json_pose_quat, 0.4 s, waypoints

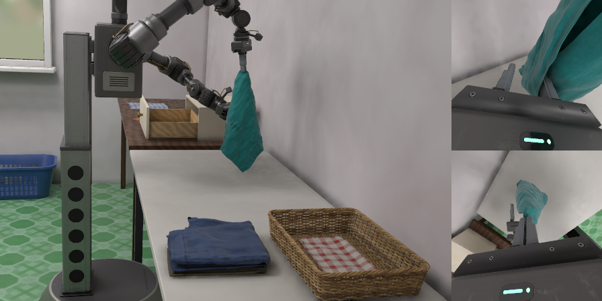R 572 -10 468, 12 -1 -99, -58 -81 -7, 2. L 604 47 235, 67 -66 -34, -70 -71 0, 47. Base. Camera -23 -2166 666, 24 94 -24, 97 -23 6
{"right": {"position": [0.572, -0.010, 0.468], "rotation": [0.016, -0.950, 0.306, -0.058], "gripper": 0.002}, "left": {"position": [0.604, 0.047, 0.235], "rotation": [0.216, 0.759, -0.310, 0.530], "gripper": 0.047}, "base": [0.000, 0.000, 0.000]}

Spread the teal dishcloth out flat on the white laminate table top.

{"right": {"position": [0.571, -0.010, 0.468], "gripper": 0.003}, "left": {"position": [0.597, 0.054, 0.214], "gripper": 0.048}}
